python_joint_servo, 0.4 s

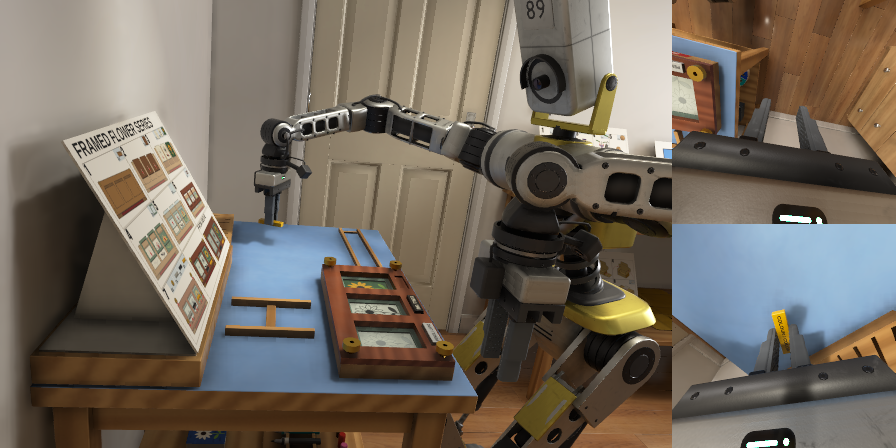R joints 109 57 -120 78 -77 78 -126, 498 -396 55, 0 0 -100, 59 81 0, 15. L joints 123 68 -120 104 -78 89 -162, 416 355 121, 0 0 -100, 24 97 0, 36. Torso joints 286. Base. Camera 783 739 403, -36 -89 -28, -93 34 10
right.servo_j([1.901, 0.991, -2.103, 1.368, -1.342, 1.361, -2.205])
right.gripper.move(0.015)
left.servo_j([2.152, 1.191, -2.087, 1.809, -1.365, 1.550, -2.821])
left.gripper.move(0.036)
torso.move(0.286)
base.move(0.000, 0.000, 0.000)

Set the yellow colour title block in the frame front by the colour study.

right.servo_j([2.025, 0.979, -2.118, 1.618, -1.309, 1.430, -1.732])
right.gripper.move(0.007)
